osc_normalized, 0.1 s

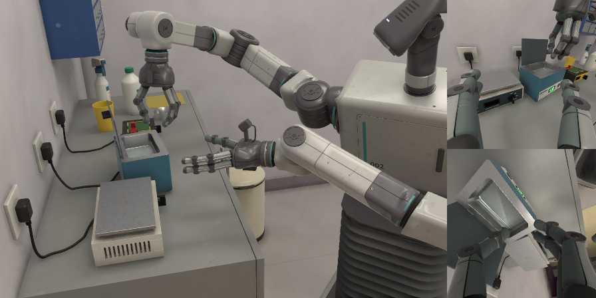R 420 -590 196, 15 0 -99, -32 94 -5, 40, tips 0 -29 146, 12 28 146, -12 28 147. L 478 -406 168, 28 -96 -7, -96 -28 0, 126, tips 0 75 146, 12 -74 147, -12 -74 147. Camera 1208 161 609, -75 -51 -43, -55 83 -4

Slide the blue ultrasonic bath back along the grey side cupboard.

[-0.005, 0.005, -0.026, -0.009, 0.034, 0.110, 0.37, 0.000, 0.000, 0.000, 0.000, 0.000, 0.000, 0.000, 0.000, 0.000, 0.000, 0.000, 0.000, 0.000, 0.000, 0.000, -1.00, 0.000, 0.000, 0.000, 0.000, 0.000, 0.000, 0.000, 0.000, 0.000]
